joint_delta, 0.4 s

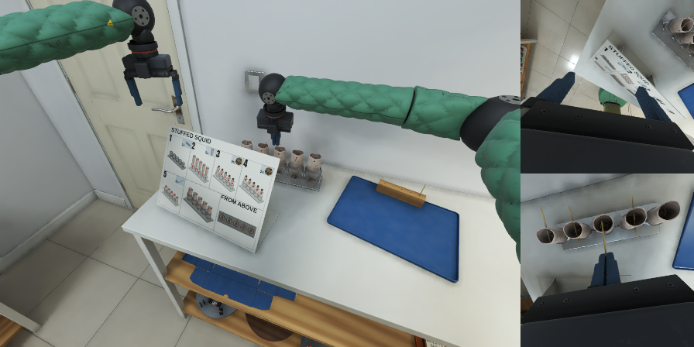R joints 91 30 -91 96 75 -88 -96, 857 -55 206, 25 -9 -97, -30 -95 1, 2. L joints 106 50 -92 97 -79 98 -133, 806 300 374, 0 0 -100, 0 -100 0, 110. Torso joints 725. Base. Camera 152 3 635, 77 0 -63, 0 -100 0

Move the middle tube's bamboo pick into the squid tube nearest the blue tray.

R500505503505503498509498 B500500500
